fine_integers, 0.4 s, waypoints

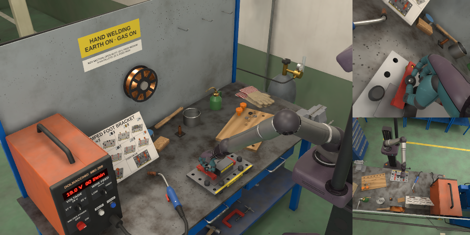R 507 337 61, 0 0 -100, 100 0 0, 12, tips 17 28 107, 17 65 108, 6 45 62, -10 43 56, -22 42 51. Base. Camera -437 1335 1332, 63 -54 -57, -67 -74 -5
50738,33689,6057,22219,22200,11,1200,1725,2801,10670,1749,6454,10796,645,4548,6224,-1013,4345,5552,-2200,4160,5057,0,0,0

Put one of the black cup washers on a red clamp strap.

50767,33733,5144,22211,22213,35,0,1719,3308,10405,1863,5803,10494,646,4556,6226,-1026,4373,5531,-2161,4160,5058,0,0,1
